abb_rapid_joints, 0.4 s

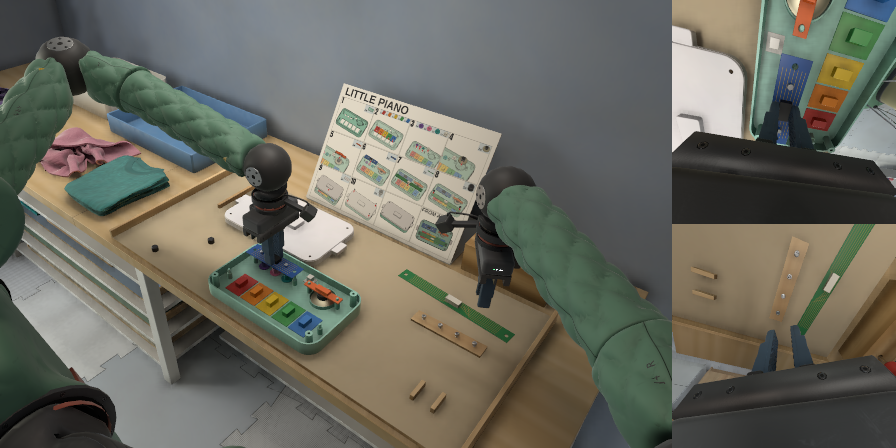R joints 115 56 -111 109 102 -85 105, 736 -315 130, 0 0 -100, 82 58 0, 20. L joints 109 41 -107 124 -81 78 -6, 610 88 70, 0 0 -100, -100 -6 0, 15. Torso joints 460. Camera 33 -596 802, 60 54 -59, 67 -74 1
T_ROB_R: MoveAbsJ [114.9,55.9,-111.2,108.8,102.3,-85.1,104.8], vmax, fine, tool0;
T_ROB_R: g_MoveTo 19.7;
T_ROB_L: MoveAbsJ [108.7,40.6,-107.0,124.2,-81.1,78.1,-5.8], vmax, fine, tool0;
T_ROB_L: g_MoveTo 14.7;
Set_torso [459.8];

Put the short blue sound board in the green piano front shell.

T_ROB_L: MoveAbsJ [108.3,40.7,-107.2,124.3,-81.6,77.9,-5.7], vmax, fine, tool0;
T_ROB_L: g_MoveTo 0.0;
